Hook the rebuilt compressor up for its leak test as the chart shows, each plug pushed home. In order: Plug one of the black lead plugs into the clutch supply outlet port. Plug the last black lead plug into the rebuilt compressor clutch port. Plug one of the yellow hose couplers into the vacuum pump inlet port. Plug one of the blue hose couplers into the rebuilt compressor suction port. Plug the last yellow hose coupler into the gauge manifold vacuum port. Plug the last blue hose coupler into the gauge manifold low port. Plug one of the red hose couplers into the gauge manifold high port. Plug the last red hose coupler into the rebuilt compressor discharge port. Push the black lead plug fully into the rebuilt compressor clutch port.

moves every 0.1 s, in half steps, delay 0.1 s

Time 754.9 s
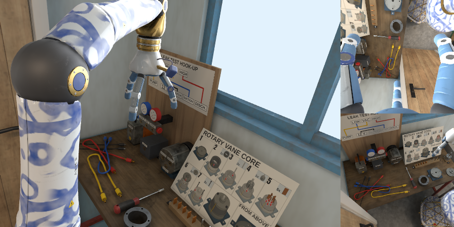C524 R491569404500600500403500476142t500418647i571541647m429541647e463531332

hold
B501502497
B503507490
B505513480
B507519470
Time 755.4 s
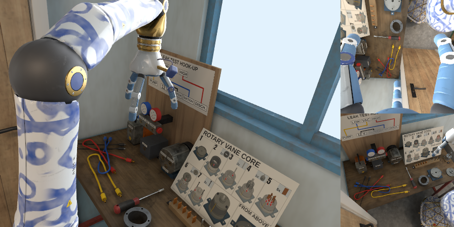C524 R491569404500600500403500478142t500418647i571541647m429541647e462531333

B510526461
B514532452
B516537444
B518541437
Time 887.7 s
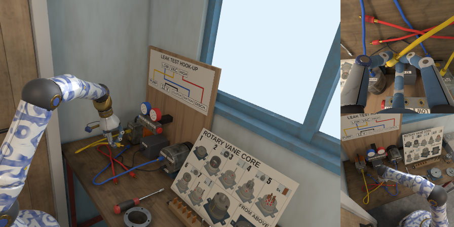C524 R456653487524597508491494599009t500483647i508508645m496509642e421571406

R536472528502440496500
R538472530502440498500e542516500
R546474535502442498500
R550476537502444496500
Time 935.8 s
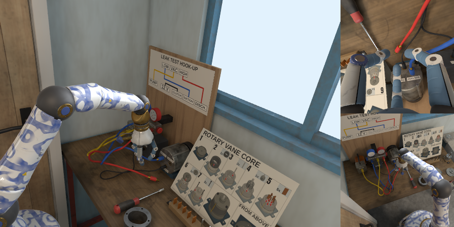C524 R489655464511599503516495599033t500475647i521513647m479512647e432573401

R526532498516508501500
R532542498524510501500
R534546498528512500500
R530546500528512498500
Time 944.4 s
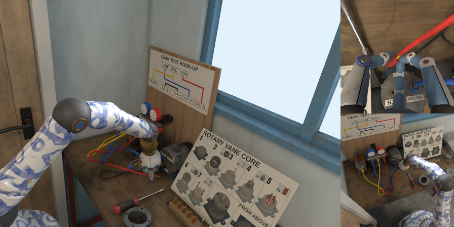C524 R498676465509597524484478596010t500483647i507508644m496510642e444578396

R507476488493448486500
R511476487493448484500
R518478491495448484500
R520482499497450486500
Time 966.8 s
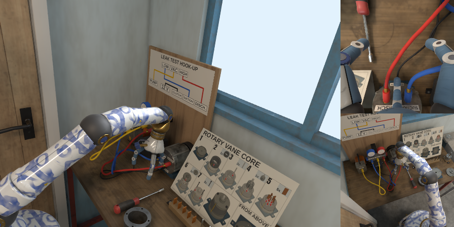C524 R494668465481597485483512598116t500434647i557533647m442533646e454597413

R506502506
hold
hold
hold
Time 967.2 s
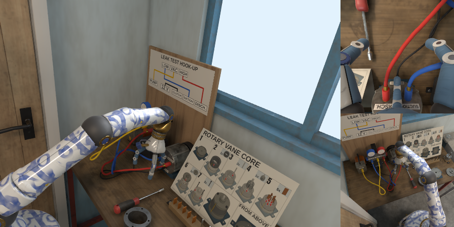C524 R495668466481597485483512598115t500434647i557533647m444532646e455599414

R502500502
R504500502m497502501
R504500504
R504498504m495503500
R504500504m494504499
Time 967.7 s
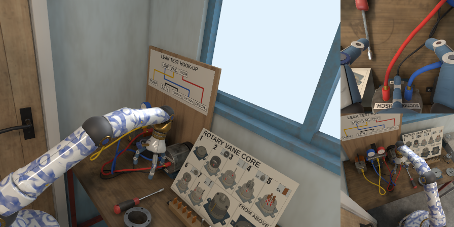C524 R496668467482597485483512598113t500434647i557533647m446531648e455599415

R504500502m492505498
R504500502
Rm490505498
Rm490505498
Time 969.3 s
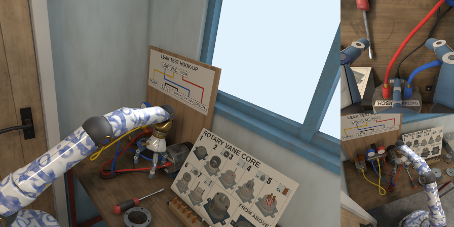C524 R496667467482597485483512598119t500434647i557534647m438535646e455599414

R487462489i500499500m507496502
R494458494502500500500m511494503
R498460496516494499500m510495503
R500462494532486498500e492450436
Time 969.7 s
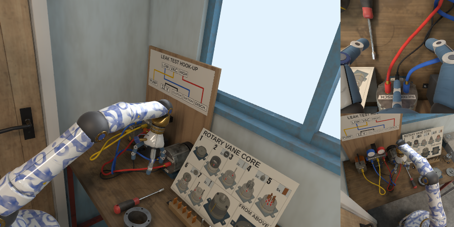C524 R493660465482597486483511598121t500434647i557533647m437536645e453594412

R502464492540482498500m503499501e491448422
R504470492542480496500
R508474494542480496500
R512478493544482497500
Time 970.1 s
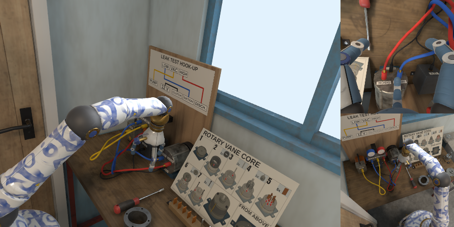C524 R493654464484599506473490596117t500434647i557533647m442534647e450583397

R518486495544482497500
R520492495544482497500
R522498495542482496500
R522504495542482498500
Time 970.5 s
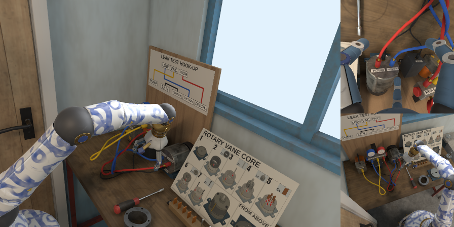C524 R496650464484591538457459581116t500434647i557533647m443533647e450580383

R522510497544480497500
R520514499544480497500
R516518501544482497500
R512522503544482495500
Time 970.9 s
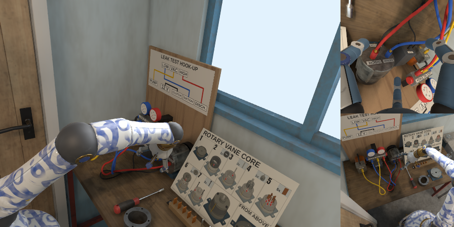C524 R501651464479576561445439557116t500434647i557533647m443533647e457585371

R508526508544482495500
R507530510540484498500
R503534514528490498500
R497536516514494499500
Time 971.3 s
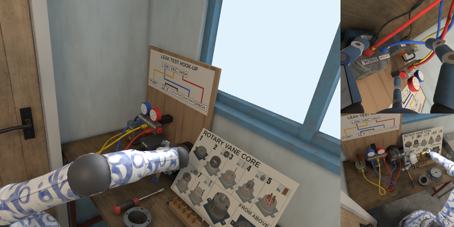C524 R502656466471555578438427528116t500434647i557533647m443533647e467599360

R493530514
R497522510502500500500
R498510504
R498504502
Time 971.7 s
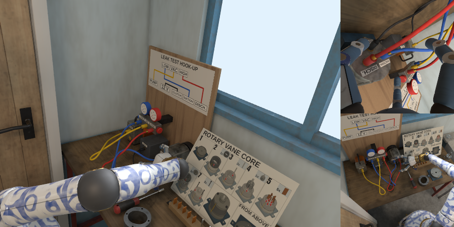C524 R502663469469550581436426522116t500434647i557533647m443533647e471606360

hold
hold
R498502502
R496504506
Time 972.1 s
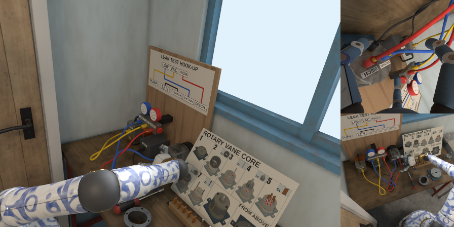C524 R501663469469550581436426521116t500434647i557533647m443533647e471606360

R495508510
R493510514
R489512519
R487514521
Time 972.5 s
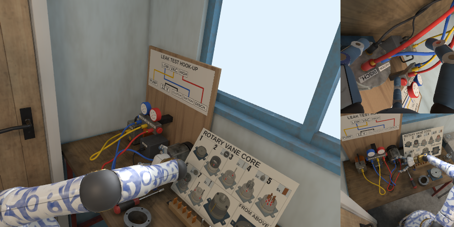C524 R500665472469550581436426521116t500434647i557533647m443533647e472607361

R489512521
R489510519
R491506515
R495502510
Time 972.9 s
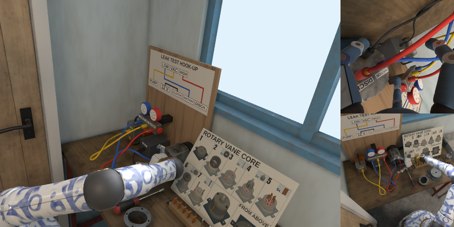C524 R498667476469550581436426521116t500434647i557533647m443533647e473608363

R496498506
R498496502
R498494500
R500492500
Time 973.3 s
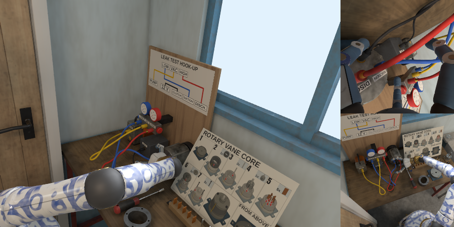C524 R497667477469550581436426521116t500434647i557533647m443533647e473608364

R500494500
R500494500
hold
hold
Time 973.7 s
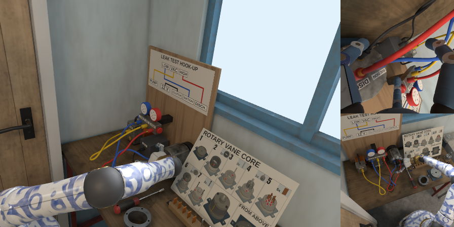C524 R497666477469550581436426522116t500434647i557533647m443533647e472607364

hold
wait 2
R502500502
hold
R504500502
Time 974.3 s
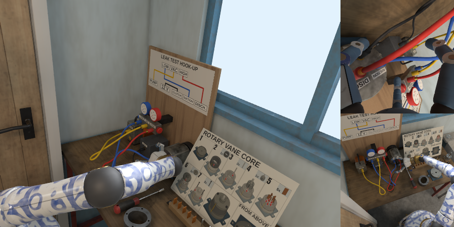C524 R497666478469550581436426522116t500434647i557533647m443533647e472607364

R504500502
R504500504
R504500504500500500500
hold
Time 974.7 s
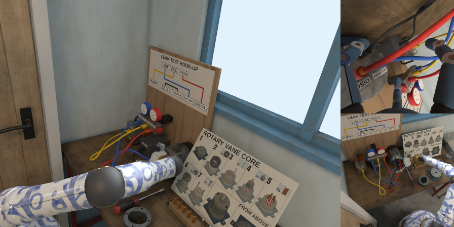C524 R498666478469550581437426522116t500434647i557533647m443533647e473608365

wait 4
R504498502t500499500
hold
R506498502
Rt500499499
R508498504
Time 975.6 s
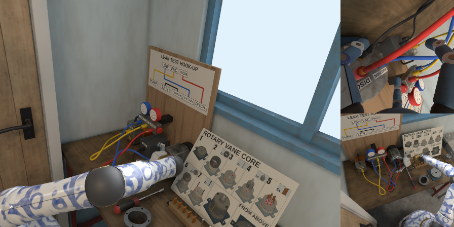C524 R498666478469550581437425522116t500434647i557533647m443533647e473608366

hold
Rt500499500
hold
R500500500
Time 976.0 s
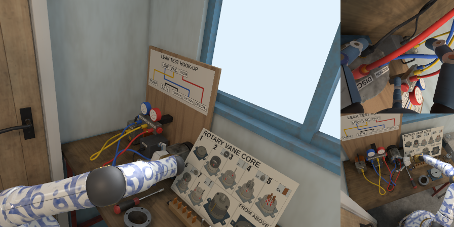C524 R499666479469550581437426522117t500432646i557533647m443533647e473608366

Rt500501501
Rt500502501
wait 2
R500504496t500501500i496498500m504497500
R499506488i491495500m509494500
R499502478500504498500i490495500m510494500
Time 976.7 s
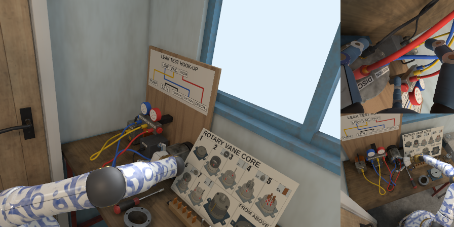C524 R499667478469550581437426522113t500434647i555532647m445532647e473608366

R496498474498506498500i490495500m510494500
R495496482498512496500i490494500m510494500
R498498496498516492500t500499500i490494500m510494500
R502502502497520490500i490494500m510494500
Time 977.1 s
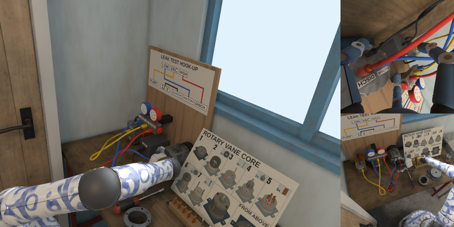C524 R499667474476552582436428527093t500434647i543525647m458524647e471605361

R504504506495522490500i490494500m510494500
R506504508495526490500i489494500m511494500
R504504508495528488500t500511500i496498499m504498499
R500502504495528488500t500526499i484490494m516491494
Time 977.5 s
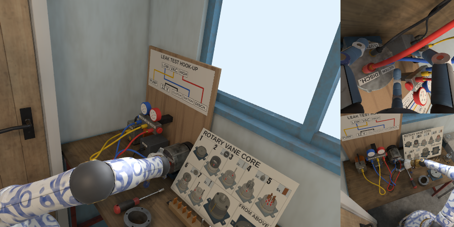C524 R500667475492555583437433538078t500433647i532519647m468518647e467600359

R498502502495530486500t500510500i496498500m504498500
R498504498495530486500t500506500
R500504496495530486500t500505500
R500504494495530486500t500512500m498501501
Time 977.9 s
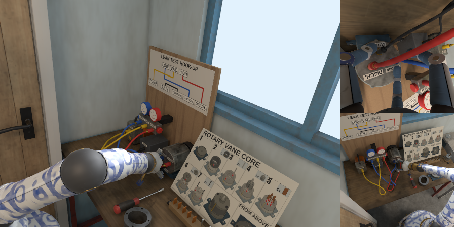C524 R501669475518557580441441555056t500450647i525515646m475514646e463593360

R500506494495532486500t500512500
R500506494495532488500t500512500
R500504494493530488500t500506498i492495497m508495497
R500502496493528488500t500518494i476486488m524486488e480476541
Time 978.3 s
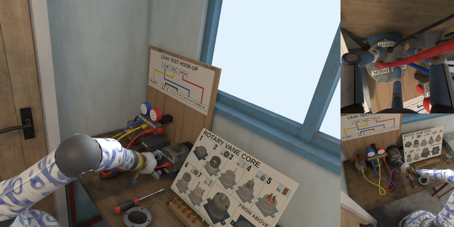C524 R502670474538557573449447568048t500464647i526515647m474515647e459587365

R500502498495526488500t500504500i502501500m498501500
R500504496495524488500t500507499i497498499m503499499
R498504498495522490500t500495503i514508506m486508506
R498502500498520492500i509505503
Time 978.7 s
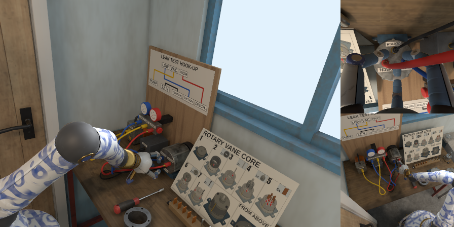C524 R503670473556555562458454579028t500474645i517510644m483510643e456583373

R500502500498518494500
R500502498498510496500
R500502498498504498500
hold
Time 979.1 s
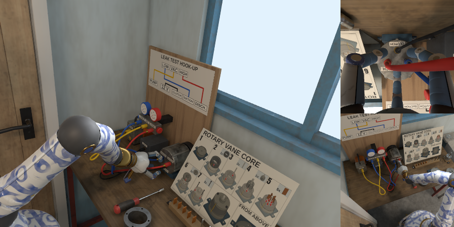C524 R503671472566553554466457584043t500471646i526515646m474515647e454582379

R500498502
hold
hold
R502502502t500503500i498499500m503498500
